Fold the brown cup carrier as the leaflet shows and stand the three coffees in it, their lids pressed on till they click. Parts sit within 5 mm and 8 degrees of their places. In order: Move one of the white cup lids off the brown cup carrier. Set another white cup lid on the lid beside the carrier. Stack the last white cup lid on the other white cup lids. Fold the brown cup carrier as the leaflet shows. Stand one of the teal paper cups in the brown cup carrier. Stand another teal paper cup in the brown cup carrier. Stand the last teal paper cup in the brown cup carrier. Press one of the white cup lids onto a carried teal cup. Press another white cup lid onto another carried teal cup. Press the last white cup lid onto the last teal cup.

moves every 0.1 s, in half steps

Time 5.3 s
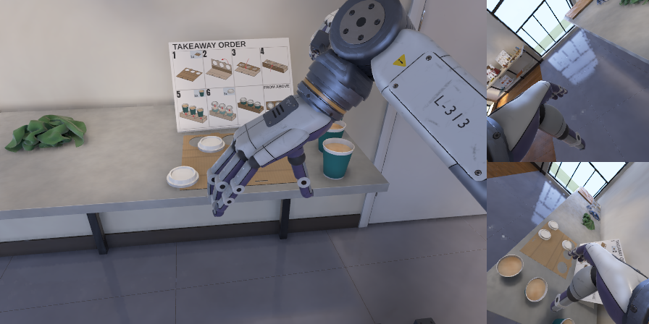C532 R558560477500600500401500488096t515488623i521606624m504606625r487607622l472604602e662498472 L503570341500600500599500511096t515512623i521394624m504394625r487393622l472396602e566553276

hold
B500495500
B500483500
B500468500
B500455501
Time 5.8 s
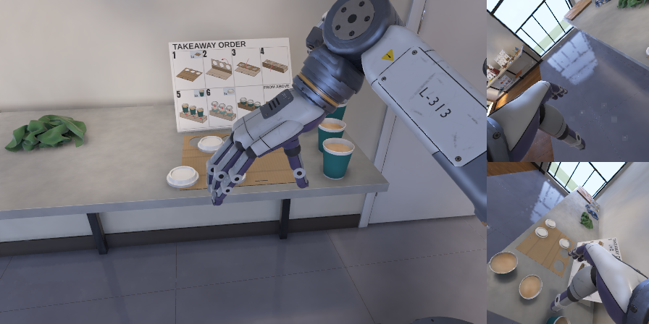C532 R557560486500600501401500488096t515488623i521606624m504606625r487607622l472604602e661498479 L502570349500600501599500512096t515512623i521394624m504394625r487393622l472396602e565553282

B500447501
B500444501
B500450500
B500460500
B500473500
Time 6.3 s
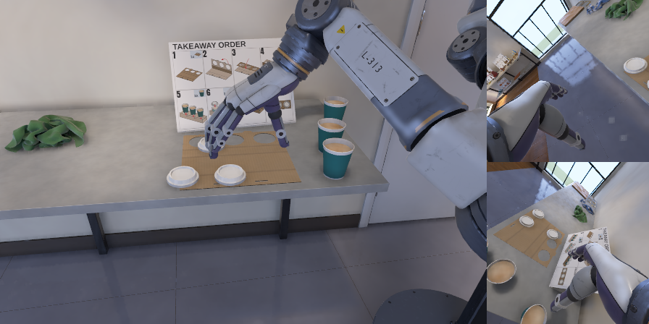C532 R554561513500600500401500488096t515488623i521606624m504606625r487607622l472604602e658498506 L499570376500600500599500512096t515512623i521394624m504394625r487393622l472396602e562553309

B500490499
B500500490
B500502475
B500501463
B500500465
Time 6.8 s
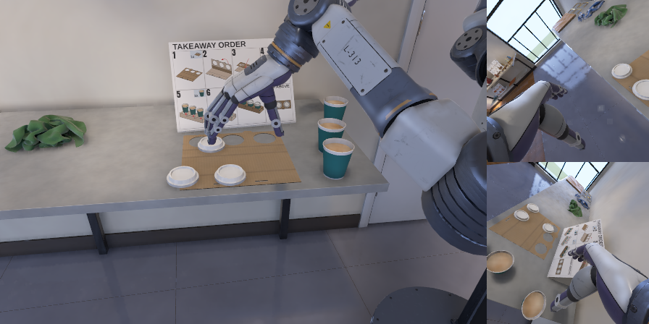C532 R562560519500600500400500495096t515488623i521606624m504606625r487607622l472604602e665498508 L498570386500600500600500505096t515512623i521394624m504394625r487393622l472396602e556553318

B500499479
hold
hold
hold
hold
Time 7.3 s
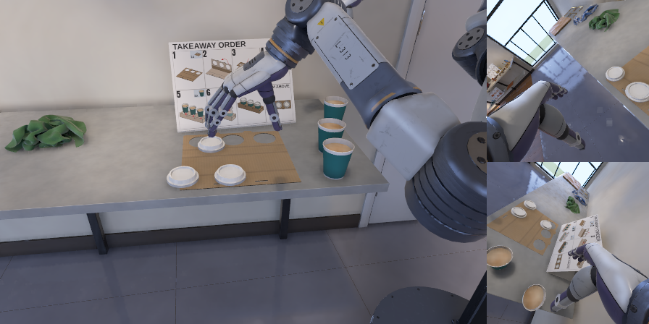C532 R566560523500600500400500498096t515488623i521606624m504606625r487607622l472604602e669498508 L497570392500600500600500502096t515512623i521394624m504394625r487393622l472396602e554553322

hold
hold
hold
hold
hold
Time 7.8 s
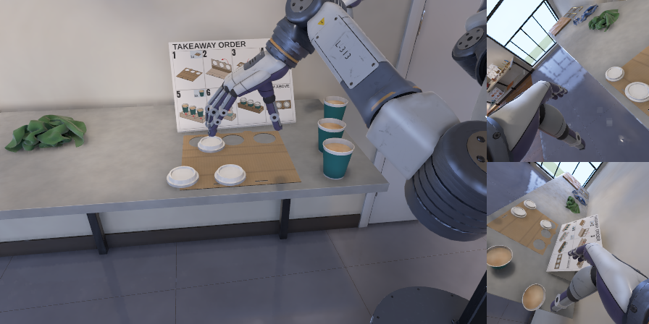C532 R566560523500600500400500498096t515488623i521606624m504606625r487607622l472604602e669498508 L498570393500600500600500502096t515512623i521394624m504394625r487393622l472396602e554553322

Ri501500500r500487501l500497502
Ri502500500m501500500r500460494l502476507
Ri502500500m502500500r502440468l506444494
Rm502500500r503451451l507440465
Rr503478455l504465454
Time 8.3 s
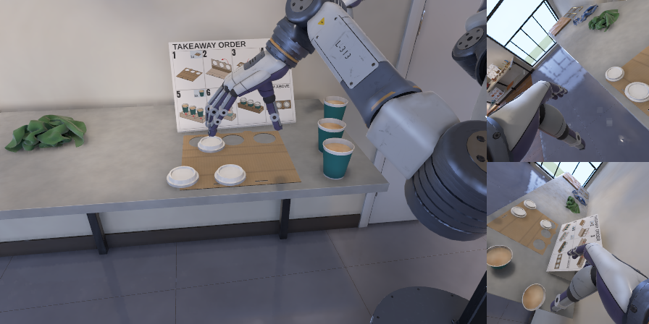C532 R566560523500600500400500498096t515488623i523606624m506606625r490541581l479539583e669498508 L498570393500600500600500502096t515512623i521394624m504394625r487393622l472396602e554553322

Rl501493468
Rl500501487
Rr500500498
Rr500500499l501500498 L511504485500502500500
L525508463500506500500
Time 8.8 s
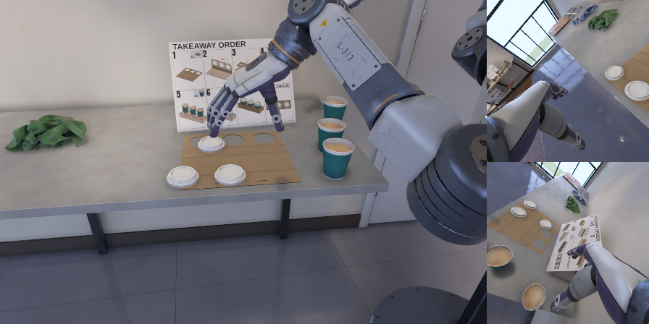C532 R566560523500600500400500498096t515488623i523606624m506606625r490540567l479538561e669498508 L498570392500600500600500501096t515512623i521394624m504394625r487393622l472396602e554553321

Rl500501499 L540514437500508500500
L551518419500510500500
L556520413500512500500
L559520410501512499500
L557520412500512497500e556520405
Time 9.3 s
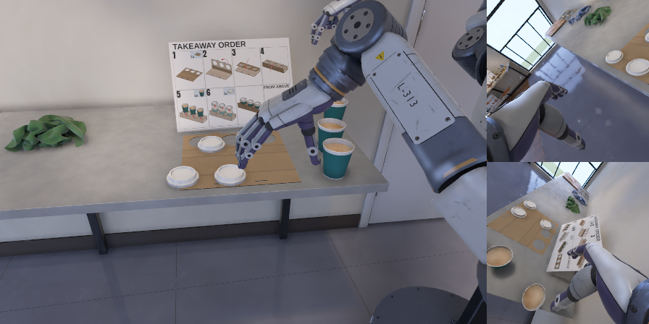C532 R566560523500600500400500498096t515488623i523606624m506606625r490540566l479539560e669498508 L513575369499600501600501491096t515512623i521394624m504394625r487393622l472396602e563560298

L559520410499512499500e565514403
L559518410499512499500e575512404
L560520409500512497500
L559520410501512499500
L559520410500512500500
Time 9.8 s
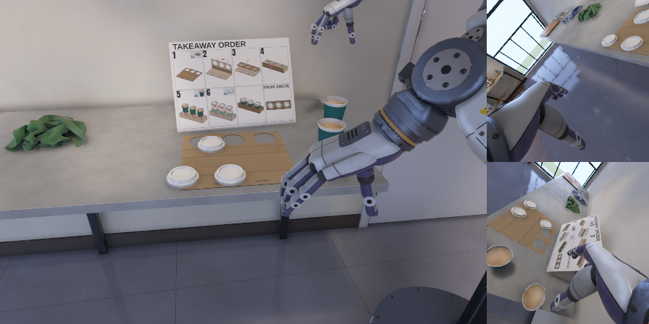C532 R566560523500600500400500498096t515488623i523606624m506606625r490540566l479539560e669498508 L529581345500600500598501479096t515512623i521394624m504394625r487393622l472396602e584564273

L556518413499512499500
L556520416499512499500
L550516426500510500500
L538512443501508499500
L521508465
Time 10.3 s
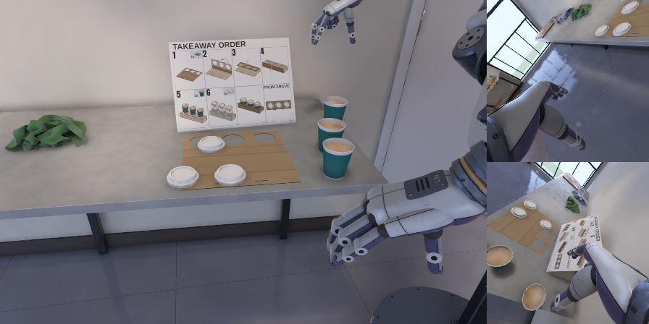C532 R567560523500600500400500498096t515488623i523606624m506606625r490540566l479539560e669498508 L542585326500600500596500471096t515512623i521394624m504394625r487393622l472396602e614560257

L506504487500502500500
hold
L500500500
hold
R499500499
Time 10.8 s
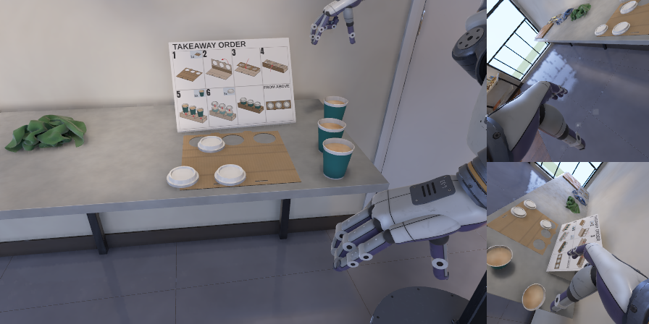C532 R566560523500600500400500498096t515488623i523606624m506606625r490540566l479539560e669498508 L542585326500600500595500470096t515512623i521394624m504394625r487393622l472396602e617558256

R493500496497498503500
R484498491495494509500e499512510
R474496484492488515500e497518516
R465492479491486519500e496524523
R455488476490484526500e493532529
